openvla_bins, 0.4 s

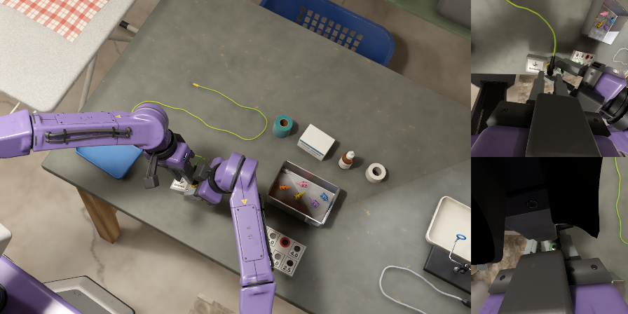R -95 70 1396, -50 16 85, 38 -84 39, 39. L -117 43 1358, 29 50 81, 88 19 -44, 22. Camera 2257, 9 -38 -92

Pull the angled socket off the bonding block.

128 128 128 128 128 128 1 133 135 140 129 127 129 59
